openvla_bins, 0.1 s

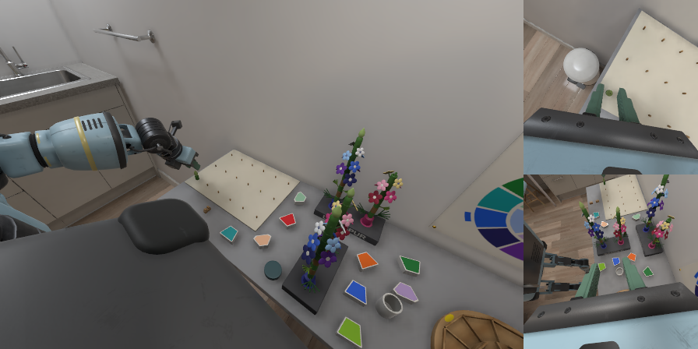R 306 75 203, -54 27 80, 61 -53 59, 42. L -247 -32 712, 17 33 93, 94 23 -25, 25. Base. Head 44 42. Camera 521, 0 -74 -67

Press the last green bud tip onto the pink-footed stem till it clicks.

128 128 128 128 128 128 97 129 133 132 128 128 128 58 128 128 128 128 128
